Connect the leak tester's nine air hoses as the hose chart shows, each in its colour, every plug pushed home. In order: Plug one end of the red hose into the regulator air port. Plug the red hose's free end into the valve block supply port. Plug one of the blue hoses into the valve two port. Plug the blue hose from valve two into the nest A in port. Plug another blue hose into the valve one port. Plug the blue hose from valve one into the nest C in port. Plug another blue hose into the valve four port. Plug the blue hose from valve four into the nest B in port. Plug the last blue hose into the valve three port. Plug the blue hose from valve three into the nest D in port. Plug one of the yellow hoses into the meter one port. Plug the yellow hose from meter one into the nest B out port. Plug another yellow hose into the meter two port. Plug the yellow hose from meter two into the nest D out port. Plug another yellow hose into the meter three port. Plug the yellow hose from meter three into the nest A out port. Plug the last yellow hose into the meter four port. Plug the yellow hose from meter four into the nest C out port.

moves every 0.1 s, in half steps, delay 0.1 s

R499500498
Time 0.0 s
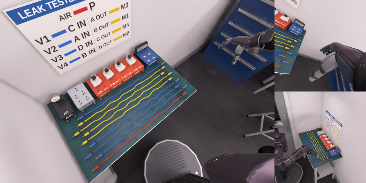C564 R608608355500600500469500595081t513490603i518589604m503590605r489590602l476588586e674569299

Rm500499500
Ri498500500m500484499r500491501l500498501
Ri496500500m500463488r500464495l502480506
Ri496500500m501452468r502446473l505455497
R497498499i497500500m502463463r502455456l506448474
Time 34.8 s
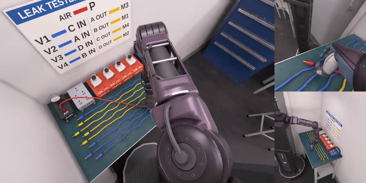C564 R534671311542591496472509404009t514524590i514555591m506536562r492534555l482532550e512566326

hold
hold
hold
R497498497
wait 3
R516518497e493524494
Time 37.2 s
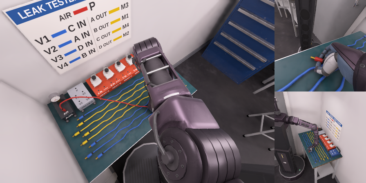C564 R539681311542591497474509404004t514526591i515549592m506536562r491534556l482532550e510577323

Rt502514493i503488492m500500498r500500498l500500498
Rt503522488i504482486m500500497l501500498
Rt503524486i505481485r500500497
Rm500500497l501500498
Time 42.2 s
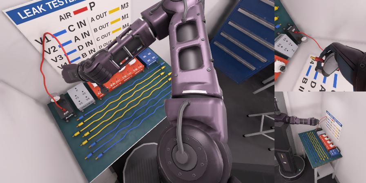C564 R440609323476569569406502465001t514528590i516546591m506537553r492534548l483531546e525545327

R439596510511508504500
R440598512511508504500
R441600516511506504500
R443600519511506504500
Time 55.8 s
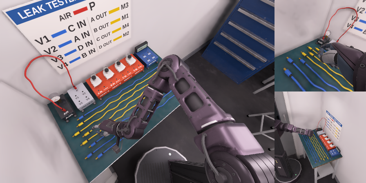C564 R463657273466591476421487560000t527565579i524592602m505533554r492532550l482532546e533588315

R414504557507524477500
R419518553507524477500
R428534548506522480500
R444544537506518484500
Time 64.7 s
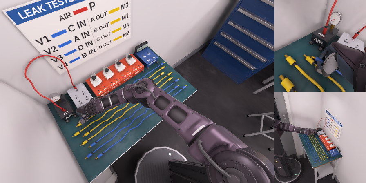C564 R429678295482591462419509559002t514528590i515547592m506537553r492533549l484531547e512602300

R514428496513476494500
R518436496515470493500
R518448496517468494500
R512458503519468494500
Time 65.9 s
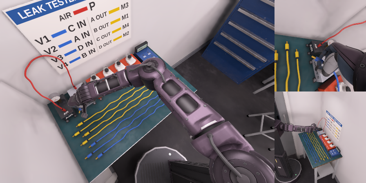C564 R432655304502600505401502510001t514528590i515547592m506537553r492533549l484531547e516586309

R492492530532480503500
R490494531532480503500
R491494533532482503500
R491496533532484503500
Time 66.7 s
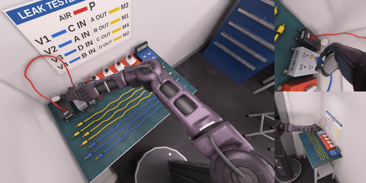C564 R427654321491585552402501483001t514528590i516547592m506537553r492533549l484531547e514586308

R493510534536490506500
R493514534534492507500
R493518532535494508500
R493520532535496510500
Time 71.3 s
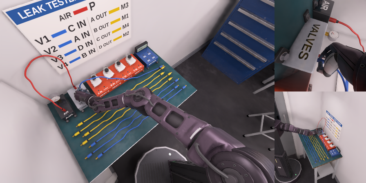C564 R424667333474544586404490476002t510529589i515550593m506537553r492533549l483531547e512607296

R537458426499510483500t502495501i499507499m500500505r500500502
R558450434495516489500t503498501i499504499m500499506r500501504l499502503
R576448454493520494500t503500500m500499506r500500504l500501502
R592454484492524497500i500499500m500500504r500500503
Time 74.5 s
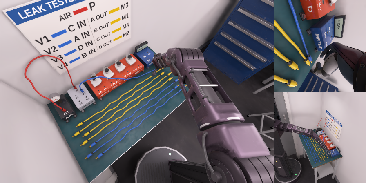C564 R546669390563573525447517583010t514523590i514555592m506536562r492533556l482532550e542580318

hold
hold
hold
R499498494
hold
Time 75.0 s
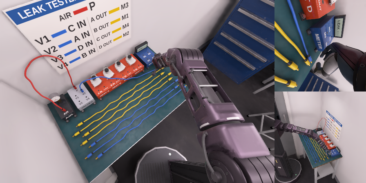C564 R546669390563573525447517583010t514523590i514555592m506536562r492533556l482532550e542580318

R498498495
hold
hold
hold
R504518498
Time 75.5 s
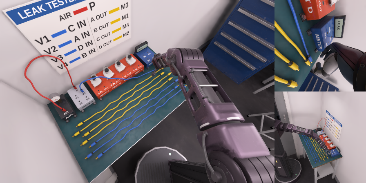C564 R546669390563574525447517583010t514523590i514555592m506536562r492533556l482532550e542580318

R505538502502502499500
R505546502
R502540499
R501524497500500500500
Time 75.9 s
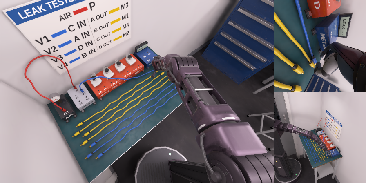C564 R547677391564573524448517584010t514523590i514555592m506536562r492533556l482532550e541593315

R500508496
hold
hold
hold
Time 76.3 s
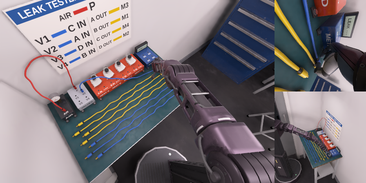C564 R547679391564573524448517584010t514523590i514555592m506536562r492533556l482532550e541595314

Rt501500501
hold
Rt501504501i501495500
hold
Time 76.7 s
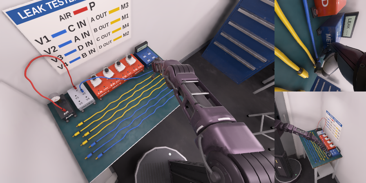C564 R547679391564573524448517584009t514524590i514555592m506536562r492533556l482532550e541595314

Ri501495500
Rt500502500i500495500
Ri500495500
Rt500501500i500495500
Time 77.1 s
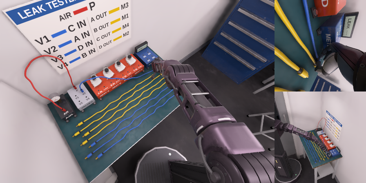C564 R547679391564573524448517584003t514528590i515550592m506536562r492533556l482532550e541595314

Rt501499500i501498499l500501500
Rt502508496i502491494m500500499r500501498l500501499
Rt503516490i504484487m500500497r500500497l500500498
Rt503521486i504481484l500500498
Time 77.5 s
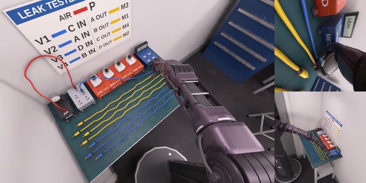C564 R547679391564573524448517584002t514527590i516547592m506536562r492534555l482533549e541595314

Rm500500497r500500498l501500498
Rt503523486i505479484m500500497r500500498l501500498
Rr500500498
Rt504522485m500500497r500500498l500500498
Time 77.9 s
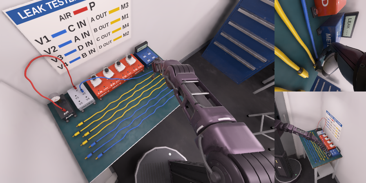C564 R547679391564573524448517584001t514528590i515547592m506536558r492534552l483533547e541595314

Ri505479483r499500498l500500498
hold
Rm500500498r500500498l500501498
hold
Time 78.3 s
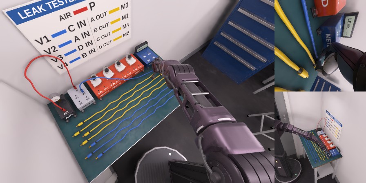C564 R547679391563573524448517584001t514528591i515547593m506536555r492533549l482533544e541595314

R500498496
R493484490m500501499r500501499l500501499
R484470483
R472470473t503520487i505480484m500501499
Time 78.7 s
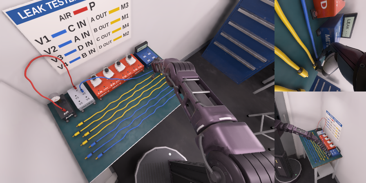C564 R546677390564573524448517584001t514529591i515547593m506537554r492534548l482534543e541593315

R463482462t503518489i505481486m500501499r499501499l500501500
R458492460t502514492i504485489l500501499
R456496461t501510494i502488492
R456500461i503488492r500501499
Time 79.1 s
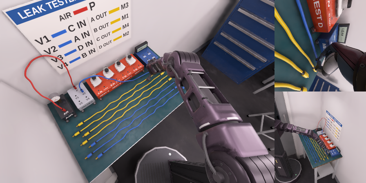C564 R538674383563573525448517584002t515529591i515547593m506538553r491535547l482535542e540583317

R459504464
R469518470l500500501
R479528479t502509497i502492496
R488520488t502511496i502490494
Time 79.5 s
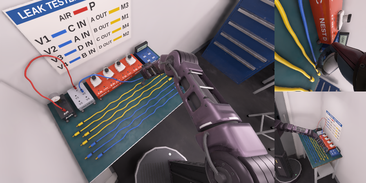C564 R530677377564573524448517584000t515533588i516541589m506538552r492536546l482536542e538583317

R496506495t502514493i503487491
Rt503517490i504484488
Rt503519487i504483485
Rt504520486i505482484
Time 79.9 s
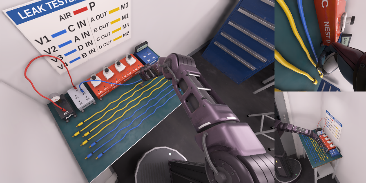C564 R529679376564573524448517584000t514534589i516541591m506538552r492536546l481536543e537586316

Rt503518488i504484486m500501499r500501499l500500499
Rt503515490i504487488m500500499
Rt501506496i501496494m500500502r500499501l500499501
Rt500493500i499511500m500497505r500498505l501497503
Rt499485501i498520501m500498509r500499506l501497507
Rt499483503m500499508r500499508l501499504
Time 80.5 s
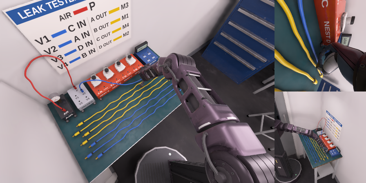C564 R529679376564573524448517584001t514530589i517550591m506536557r492535550l482533545e537586316

Rr500499505l500500503
Rt500495500l500500501
Ri499502500r500500501l500500501
Rr500500501l501500501
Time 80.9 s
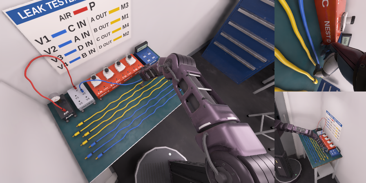C564 R529679376564573524448517584017t514518590i515559592m506536562r492534555l482533549e537586316

Ri498501500l501500502
Rt500501500
Ri499500500l500500501
hold
Rt500501500i500499499
Rt501505499i501494498r500500499l500500499
R499496498t501511497i502489496m500500498r500500497l500500498
Rt502515495i503486494m500500497l501500498
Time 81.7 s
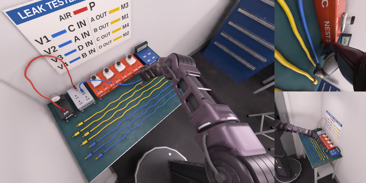C564 R529679376564573525448517584012t514521590i515556590m506536562r492534555l482533550e537586316

Rt500498501i499503502m499500500r500500499l501500500
Rm499500502r500500502l500500501
R498492496r500500502
R497474499l500500501
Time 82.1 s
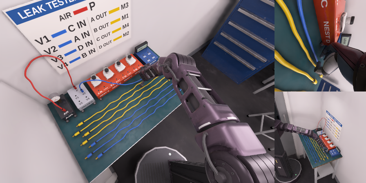C564 R529678376564573524448517584009t514524590i515555591m505536561r492534554l482533549e537585316

R494458501t500499501
R493456499
R492462497i500502500
R494476496
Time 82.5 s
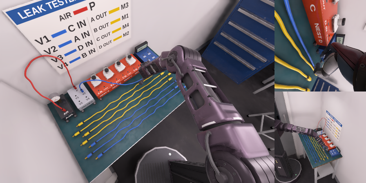C564 R528671377563573525448517584012t514522591i514556592m505536562r492534555l482533550e539579318

hold
hold
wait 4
R500498500
hold
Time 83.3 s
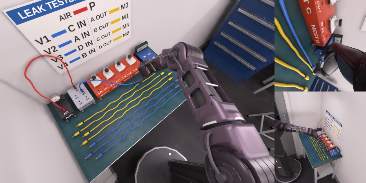C564 R527669376564573524448517584013t514522591i514557592m505536562r492534555l482533550e540577318

hold
hold
Rt506503501i499504502m500500502
Rt525515501i499519507m500502517r500499509l500500502
Rt538531493i501542504m498532541r498512534l499502517
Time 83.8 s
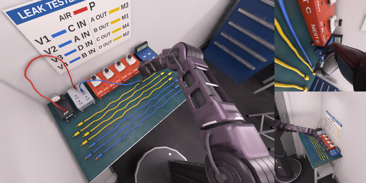C564 R527669377564573524448517584012t517523591i514559593m505536563r492534555l482533550e540577318

Rt536545482i505553491m498576533r494551545l492524536
Rt516550471i506541486m499586510r494581524l484559528
Rt494541475i505530486m501562487r495578494l485565508
Rt493522484i504527483m502533483l488545491
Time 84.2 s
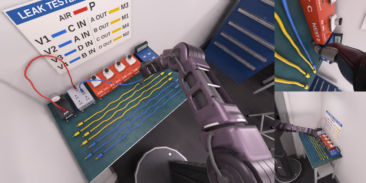C564 R529669375564573524449517584012t559571572i516595599m502596608r486592601l472568589e540577318

R484502514t493508494i502515491m501518489r500516487l498517490
Rt494497506i503508496m501493499r501491507l500501499
Rt492489513i506502500m502454492r503445517l504479510
Rt485484516i506499501m503435460r506415492l511443501
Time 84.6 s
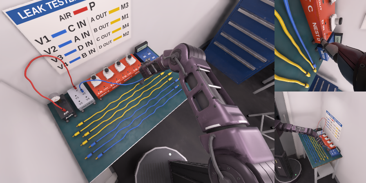C564 R529669375564573524449517584000t548584565i517594600m502594610r486614589l467597578e540577318

Rt482484511i504500501m502448447r506426457l515437473
Rt485488507m501477456l510456461
Rt493494503i503505499l505486469
Rt497498500i504505499m500500494r500500492l503500489
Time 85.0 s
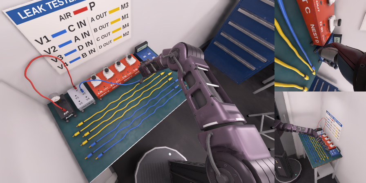C564 R528669377563573525448516584000t528566580i519587604m505533558r492531554l481531551e540577318

Rt499499499m500501496r500501495l501501496
R501486493i505505498l500501496
R505464487i505505498m500500498
R510436482i506505498
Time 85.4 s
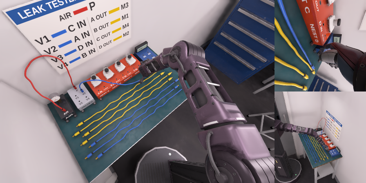C564 R528666376563573525448517584000t527566579i524591603m505534554r492532549l481532546e541573319

R516416477i501503499
R520406476i499501499
R519404474i498499500
R519404474
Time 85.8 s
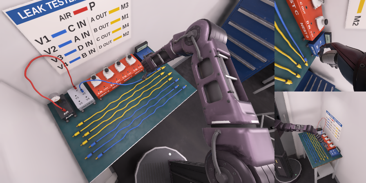C564 R532647371563573525448517584000t527565579i525593602m505534554r492532549l481532545e548554318

R520406476
R520408476
R518408476e538428472
R517422479
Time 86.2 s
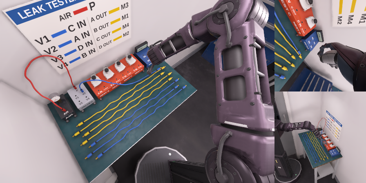C564 R535630367563573525448517583000t527565579i525592602m505534554r492532549l481532545e554541315

R512438483
R506462489
hold
hold
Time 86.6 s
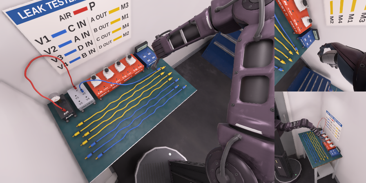C564 R538619364563573525448517584000t527565579i525592602m505534554r492532549l481532545e559531310

R499500498
hold
R498498496
R495498498500496496500
R491500500500492491500
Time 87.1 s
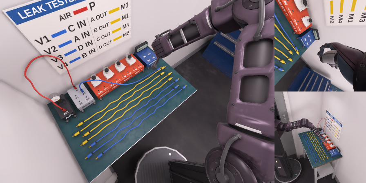C564 R537619364564573525448517583000t527565579i525592602m505534554r492532549l481532545e559530310

R485502500499488487500
R479502503498482481500
R475504503497476475500
R472506502497472469500
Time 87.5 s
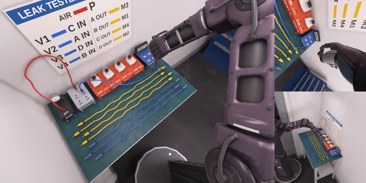C564 R534619366569566531441525577000t527565579i525592602m505534554r492532549l481532545e554532311

R468510502495468465500
R465514501493464461500
R463518501492460458500
R462524500491458451500e454532510
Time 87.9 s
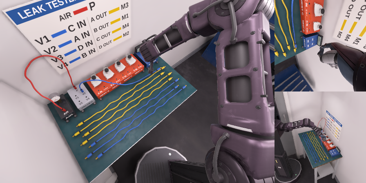C564 R528621367574548546434545560000t527565579i525592602m505534554r492532549l481532545e547537313

R463530497489456448500e452538511
R467536495486454445500e458544510
R473542495484454441500e466552511
R481548493481454438500e470558511
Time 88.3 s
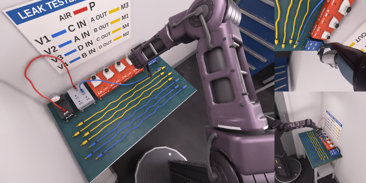C564 R521626367572528564440571537000t527565579i525592602m505534554r492532549l481532545e540543315

R490552493480454437500e476562511
R499556494476454434500e484566509
R511558495474456433500e491570509
R525560497471460432500e503566507
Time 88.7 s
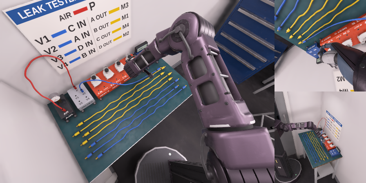C564 R518639367552508585477597505000t527565579i525592602m505534554r492532549l481532545e534559317

R538564500470460435500e521578508
R541574508476462447500e545590508
R535578515491470476500e569604502
R534568522507482501500e584606492
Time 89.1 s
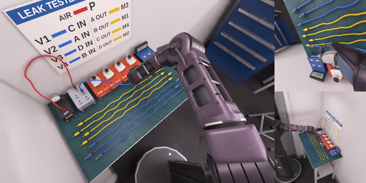C564 R524651368532507594518597487000t527565579i525592602m505534554r492532549l481532545e539572319

R551550530519494513500e599602481
R568534528529502515500e600596468
R599518529535508508500e599586457
R629508522537514503500e601578447
